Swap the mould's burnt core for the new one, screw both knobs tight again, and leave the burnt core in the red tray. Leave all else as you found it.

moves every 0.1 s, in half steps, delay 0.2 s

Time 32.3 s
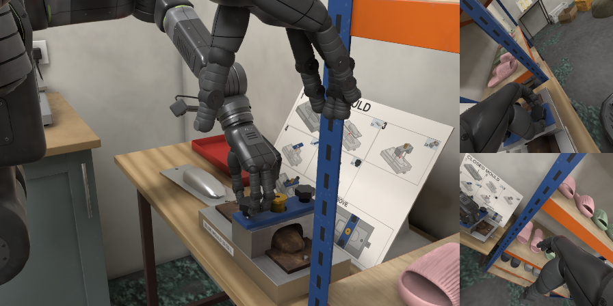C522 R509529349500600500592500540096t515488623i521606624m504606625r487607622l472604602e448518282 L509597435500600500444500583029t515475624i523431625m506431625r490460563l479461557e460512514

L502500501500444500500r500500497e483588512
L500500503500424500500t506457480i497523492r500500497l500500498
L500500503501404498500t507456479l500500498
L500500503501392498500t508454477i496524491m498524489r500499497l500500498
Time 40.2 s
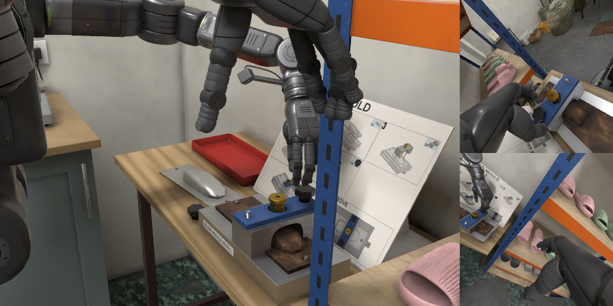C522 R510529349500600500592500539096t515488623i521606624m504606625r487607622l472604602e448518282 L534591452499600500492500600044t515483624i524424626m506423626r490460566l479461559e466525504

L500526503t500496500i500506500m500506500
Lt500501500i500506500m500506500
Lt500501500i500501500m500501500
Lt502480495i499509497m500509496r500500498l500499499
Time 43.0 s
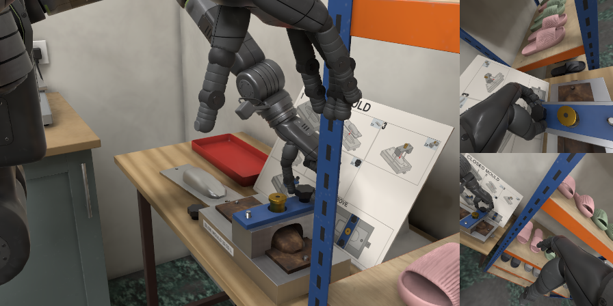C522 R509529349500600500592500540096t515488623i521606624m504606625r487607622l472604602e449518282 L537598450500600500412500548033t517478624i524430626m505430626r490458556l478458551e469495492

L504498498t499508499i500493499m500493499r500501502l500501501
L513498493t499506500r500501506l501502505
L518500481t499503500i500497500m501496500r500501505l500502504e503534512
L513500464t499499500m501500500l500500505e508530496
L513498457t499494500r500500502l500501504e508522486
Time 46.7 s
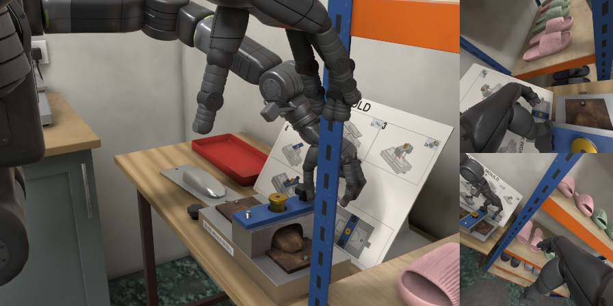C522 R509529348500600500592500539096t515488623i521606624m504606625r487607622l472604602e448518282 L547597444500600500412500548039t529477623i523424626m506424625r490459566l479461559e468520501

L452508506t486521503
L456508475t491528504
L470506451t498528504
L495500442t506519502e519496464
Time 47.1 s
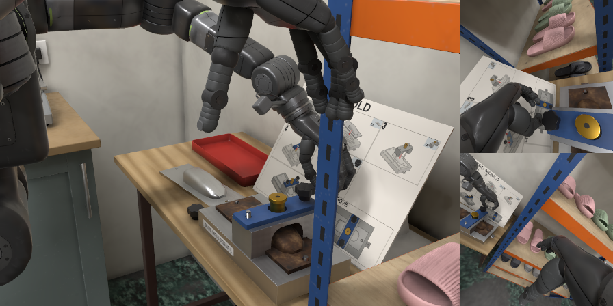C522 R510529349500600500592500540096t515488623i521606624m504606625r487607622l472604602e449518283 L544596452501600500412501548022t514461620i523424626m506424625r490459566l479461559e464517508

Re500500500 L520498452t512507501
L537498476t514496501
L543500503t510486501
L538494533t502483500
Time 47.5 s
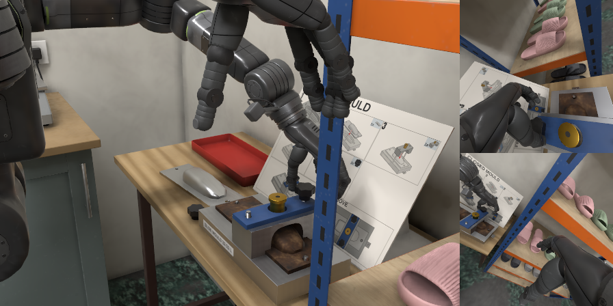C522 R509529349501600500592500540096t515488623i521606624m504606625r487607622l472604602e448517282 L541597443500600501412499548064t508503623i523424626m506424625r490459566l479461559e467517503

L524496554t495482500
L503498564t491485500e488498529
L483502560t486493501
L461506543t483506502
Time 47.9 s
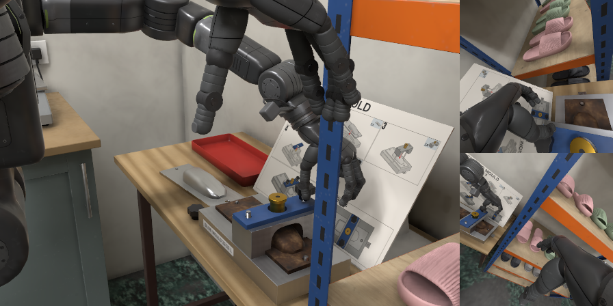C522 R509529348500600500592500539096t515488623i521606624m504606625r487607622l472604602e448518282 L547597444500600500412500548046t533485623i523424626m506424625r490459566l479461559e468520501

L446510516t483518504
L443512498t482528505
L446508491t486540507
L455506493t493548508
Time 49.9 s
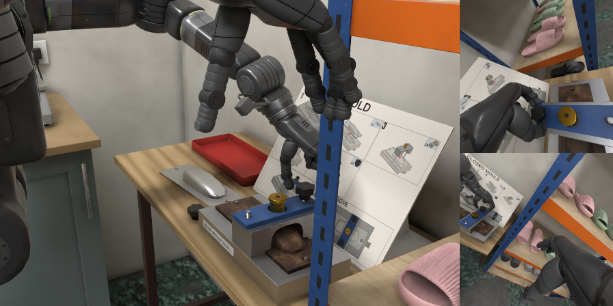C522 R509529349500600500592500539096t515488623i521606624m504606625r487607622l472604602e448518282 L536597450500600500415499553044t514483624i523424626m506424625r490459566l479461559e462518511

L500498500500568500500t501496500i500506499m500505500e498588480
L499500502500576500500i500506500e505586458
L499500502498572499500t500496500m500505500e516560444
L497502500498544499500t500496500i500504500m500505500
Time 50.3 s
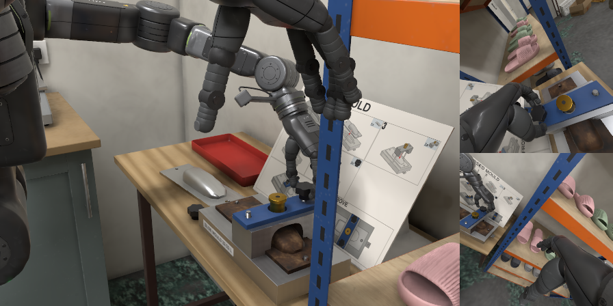C522 R509529349500600500592500539096t515488623i521606624m504606625r487607622l472604602e448518282 L537597450499600501445499583040t515481624i523427625m506426625r490459566l479461559e461531510

Li500505500m500505500
L498498503t500501500i500505500m499500500
L498498503500490500500t501488498i500506499m500505498r500500499
L499498504500460500500t503469490i498514495m499514494r500500497l500499498
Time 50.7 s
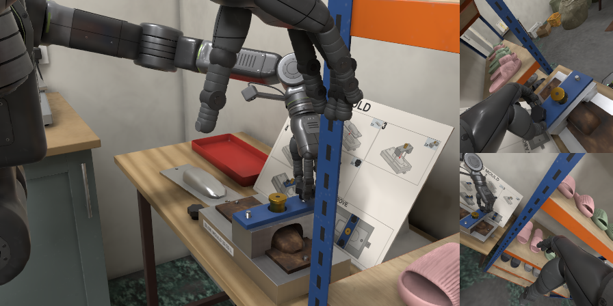C522 R510529349500600500592500539096t515488623i521606624m504606625r487607622l472604602e448518282 L537597450500600500475500597033t515479624i524431626m506431625r490459566l479461559e463539503

L499498504503432500500t505456481i497521492m499521491l501500497
L499498504501422498500t504464486i497518494m499518493r500500497
L498498503498422499500t504464486i498519493m500519492r500500497l501499498e484484533
L499498502498424499500t504460482i497522492m500521491l500500498e484512518
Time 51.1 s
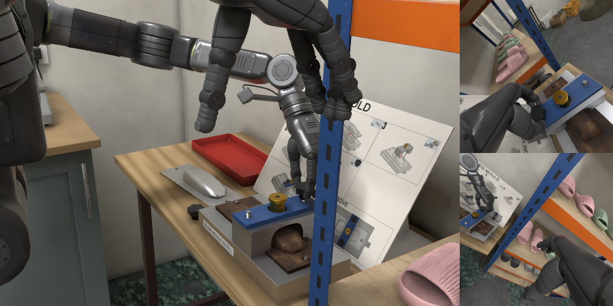C522 R509529349500600500592500539096t515488623i521606624m504606625r487607622l472604602e449518282 L536597450499600501452499588029t515476624i524432625m506431625r490459564l479461558e460538509

L499496502500418500500t505456479i497525491m500524489r500500497l500500498e484542500
L499494502502410501500m499524489r500500497l500500498
L499490504502404501500l500499498
L499488502501400498500i496524491r500499497l500499498
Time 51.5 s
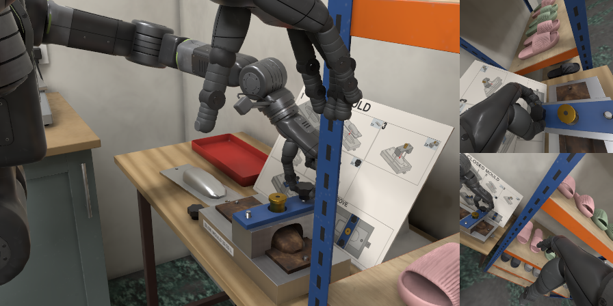C522 R510529349500600500592500540096t515488623i521606624m504606625r487607622l472604602e448518282 L536597450499600500413500549029t515475624i523432625m506431625r490460561l479461555e456540513

L499490502501422498500
L498494499501460498500
L499498502t506456478r499499499l500499499
Lt505462484i498520492m500520491r499499499
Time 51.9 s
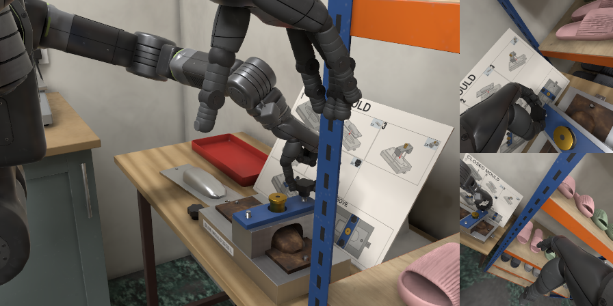C522 R509529349500600500592500540096t515488623i521606624m504606625r487607622l472604602e448518282 L536595450500600500401500486029t515476624i523433625m506431625r490459557l479460552e458545507

Lt504468488i498517494m500517493l500499499
Lr500499499l500499499
hold
L500500500
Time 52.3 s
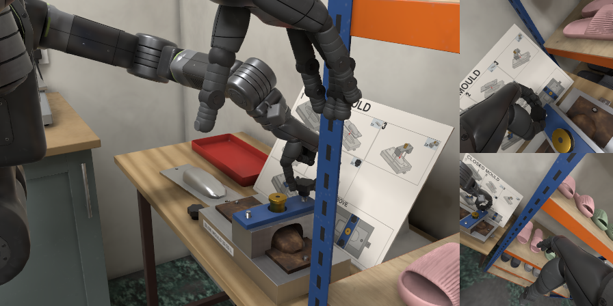C522 R509529349500600500592500540096t515488623i521606624m504606625r487607622l472604602e449518282 L536595450500600500402500482029t515476624i524433625m507431625r490458556l478459551e459545506

hold
hold
hold
L498476503
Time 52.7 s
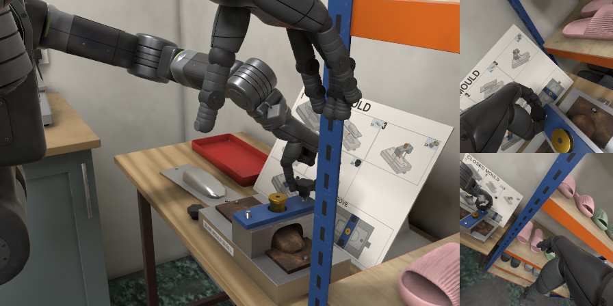C522 R509529349500600500592500540096t515488623i521606624m504606625r487607622l472604602e448518282 L537596450500600500402500482029t515476624i524433625m507431625r490457556l478458551e459545506

L488458509500498500500
L461470527500494500500t505465487i497518494m499518493
L430502547500490500500t505467488i498517494m499517493
L412522560500488500500t505465487i498518494m499518493
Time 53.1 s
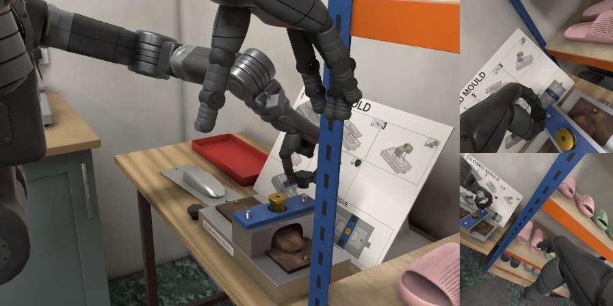C522 R509529349500600500592500539096t515488623i521606624m504606625r487607622l472604602e448518282 L535590451500600500402500481029t515476624i524433625m507431625r490457556l478458551e459544507

L408526562499486502500t505461483i497520493m499520491e438516563
L409526561499486502500t506457480i496523492m499522490e436512559
L410526559499486502500t506455478i496524491m499523489e431512555
L410530559502486501500e426512551
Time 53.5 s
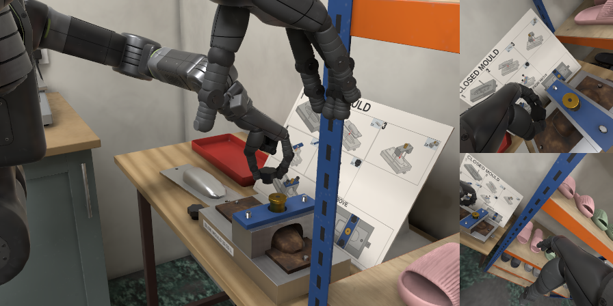C522 R509529349500600500592500540096t515488623i521606624m504606625r487607622l472604602e449518282 L517595463500600500404500472029t516476624i524433625m506432625r490457556l478458551e448547519

L410532559502486501500e424510547
L410534559500486503500t505458481i498523491m498522490e418508545
L413536559499488502500t504465486i498519493m498518492r500499499e415506540
L413538559500488500500t504467487i498518494m498518493e412500537
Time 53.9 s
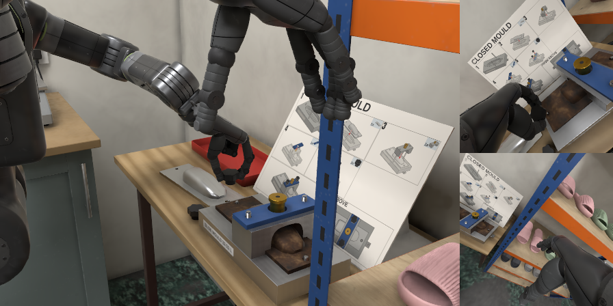C522 R509529349500600500592500540096t515488623i521606624m504606625r487607622l472604602e448518282 L499601475500600500407500463029t516476624i523432625m507432625r490457556l478458551e433549530

L414540557500488500500t504468488i497517494m499517493
L425542550500488500500
L439548541499490502500t503467488
L462552526500494503500
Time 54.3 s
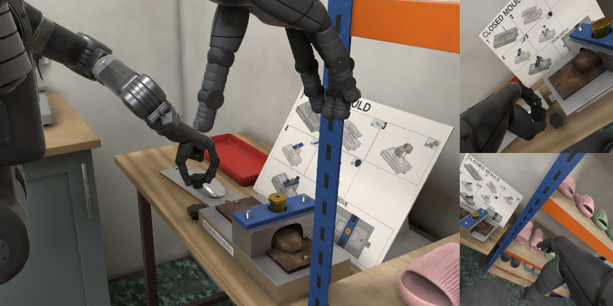C522 R509529349500600500592500540096t515488623i521606624m504606625r487607622l472604602e448518282 L481609486500600500411500455029t517476624i524433625m506432625r490457555l478458551e414549538

L480556515
L495554506
L499548504e501514493
L500528503t502465487i498518494m500517493
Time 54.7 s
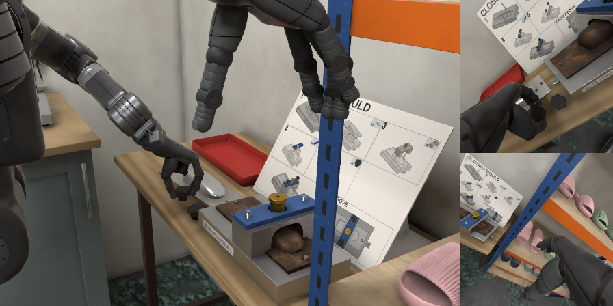C522 R509529349500600500592500539096t515488623i521606624m504606625r487607622l472604602e448518282 L474620491499600500413499451029t517476624i524433625m506432625r490457555l478458551e404551539

Lt502467488i498517495m500516494
L502500501
hold
hold
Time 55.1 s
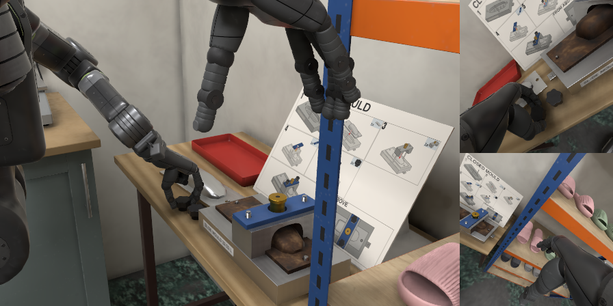C522 R509529349500600500592500539096t515488623i521606624m504606625r487607622l472604602e448518282 L474625491499600500413499451029t516476624i524433625m506432625r490457555l478458551e404553538

hold
hold
L503500502
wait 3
L502498501t501483496i498509498m500509497
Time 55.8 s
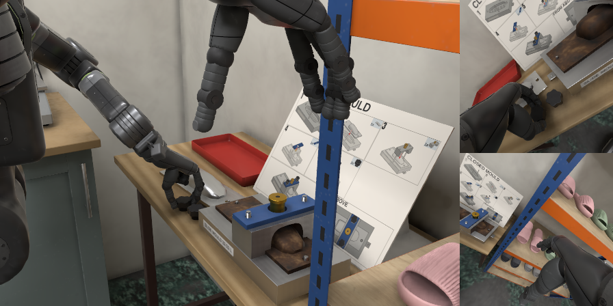C522 R509529349500600500592500540096t515488623i521606624m504606625r487607622l472604602e448518282 L474625491499600500413499451029t516476624i524433625m506432625r490457555l478458551e405553538

L502496501t500501500i500501500m500501500
Li500499500m500499500
Lt500501500i500498500m500498500
Lt500500499i500497500m500497500
L500496503t500502500i500497500m500497500
L500476503t500505500i500494500m500494500r500502504l500502503
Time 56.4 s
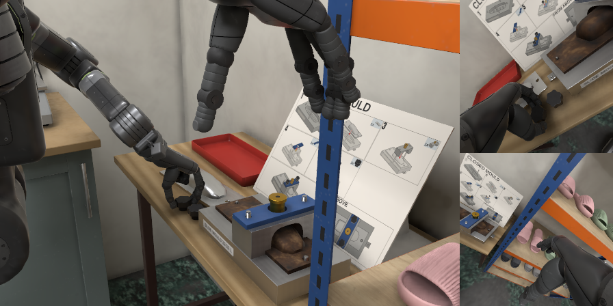C522 R509529349500600500592500540096t515488623i521606624m504606625r487607622l472604602e448518282 L474625491499600500413499451034t516479624i524431625m506430625r490457555l478458551e405553538

L502452501t500503500i500496500m500496500r500501503l500501503
L511426493498506499500t499507500i500492500m500492500r500502507l501502506
L520414480500518500500t499510500i500489500m500488500r500501504l501500504e520464513
L541420461500536500500t499515500i499484500m500484500l500500503
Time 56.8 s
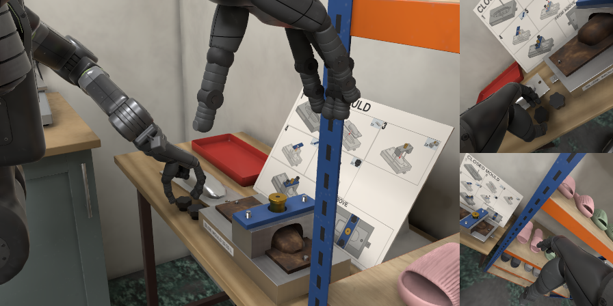C522 R509529349500600500592500540096t515488623i521606624m504606625r487607622l472604602e448518282 L474620491499600500413500451043t516483624i524426626m506425625r490458558l478459553e404551539

L559432445500554500500t500517500i499482500m500482500r500500502l500500502
L568444436499562502500m500489500r500500502
L569446435500564500500
L570450433498564499500r500500502l500500501e570462489
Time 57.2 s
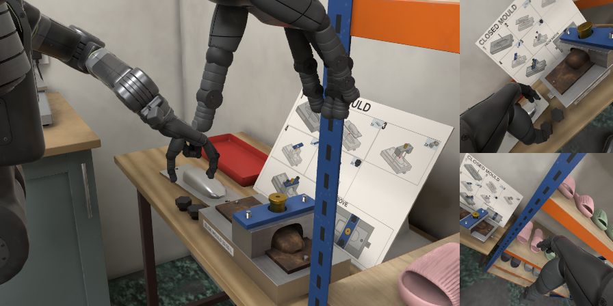C522 R509529349500600500592500539096t515488623i521606624m504606625r487607622l472604602e448518282 L482604484500600500404500473073t515497624i524409626m507408626r490459562l478460557e411545541

L572454432498566499500r500500502
L573458430499568502500
L571468429499568502500r500501501l501501501
L574478429498570499500
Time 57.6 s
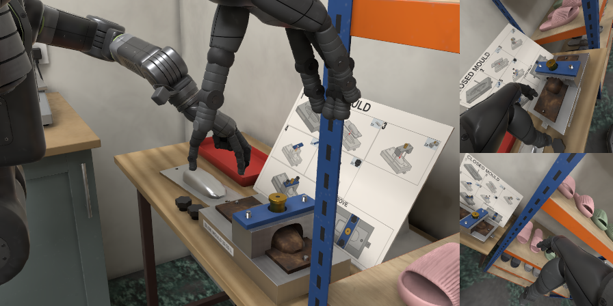C522 R509529349500600500592500539096t515488623i521606624m504606625r487607622l472604602e448518282 L494595471500600500401500514086t515504624i523403626m507403625r490459564l478460558e426538538

L574488429498572499500
L573498433498570499500
L568506436498566499500
L551524451498548499500
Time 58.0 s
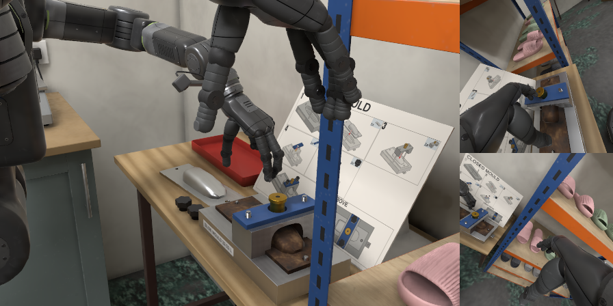C522 R509529349500600500592500539096t515488623i521606624m504606625r487607622l472604602e448518282 L511589454499600501424499565086t515504624i523403626m507403625r490460566l479461559e443532529

L530544468498526499500t500496501i500502500m500502500
L511558489498510499500t500494500i500504500m500505500
L501560498
L498556503t500496500i500504500m500505500
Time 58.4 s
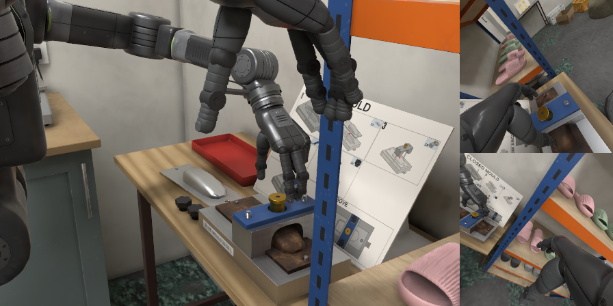C522 R510529349500600500592500539096t515488623i521606624m504606625r487607622l472604602e448518282 L523593443499600500450499587085t515503624i523403626m507403625r490460566l479461559e455536516

L498550503t500495500i500504500m500505500e500520490
L499530502t500495500m500505500
Lt500495500i500504500m500505500
Lt500501500i501504500m500505500
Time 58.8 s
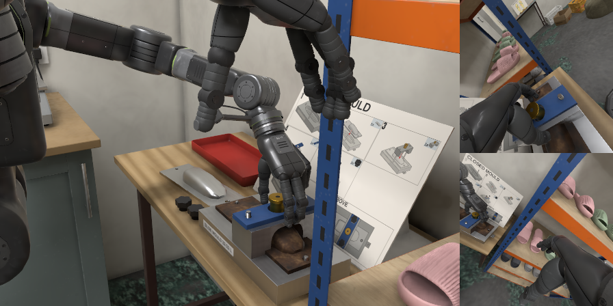C522 R509529349500600500592500540096t515488623i521606624m504606625r487607622l472604602e449518282 L523605443500600500451500587073t515497624i523408626m506410625r490460566l479461559e455542514

Lm500500499
Li500504500m500499500
Lt500489500m500505499
Lt502469497i499513500m500515498r500499498l500500498
Lt503452489i498523498m499524495r500500497
Lt504449486i498526497m499526494l501500497
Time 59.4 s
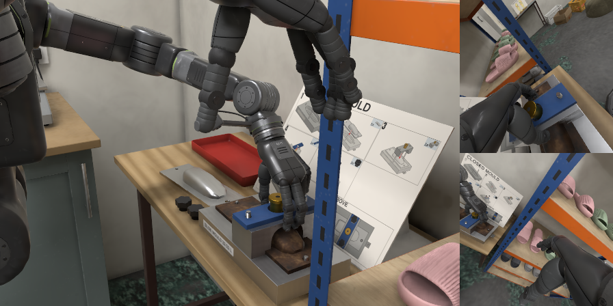C522 R509529349500600500592500539096t515488623i521606624m504606625r487607622l472604602e448518282 L523607443500600500451500587068t515495624i524413626m506412625r490460566l479461559e455542513

Lt504449485i498527496m499527493r500500497
Lr500500497l501499497
Lt505449484
Lr500500497l500500498
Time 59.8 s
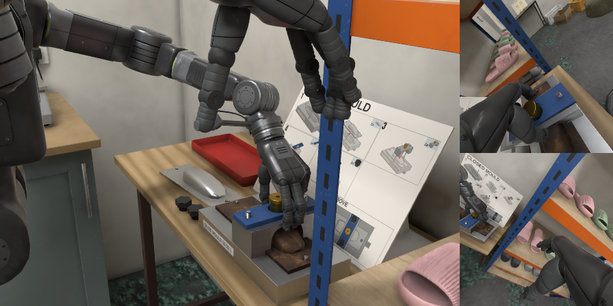C522 R509529349500600500592500540096t515488623i521606624m504606625r487607622l472604602e448518282 L523607443500600500451500587063t515492625i523414626m506414625r490460563l479461557e455542513

Ll500500498
hold
L497498500i498528495r499499498l500499498
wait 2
L497488500i498527496r500499498l500499499
